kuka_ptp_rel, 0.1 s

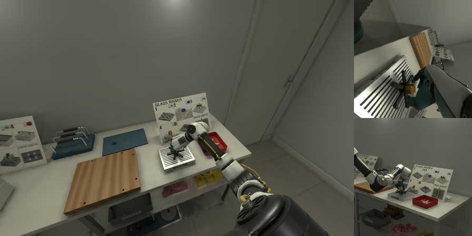R joints 14 39 92 72 -75 -92, 500 -364 78, 47 -7 -88, 12 99 -2, 23, tips 15 20 124, 15 73 125, 6 43 74, -10 40 66, -21 39 59. Torso joints 447. Base. Head -36 36. Camera 62 -57 705, 66 -47 -59, -58 -81 0

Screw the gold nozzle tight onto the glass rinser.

PTP_REL {A1 4.66, A2 -1.49, A3 -6.15, A4 -0.25, A5 -7.06, A6 -8.83}
GRIP(22.7)
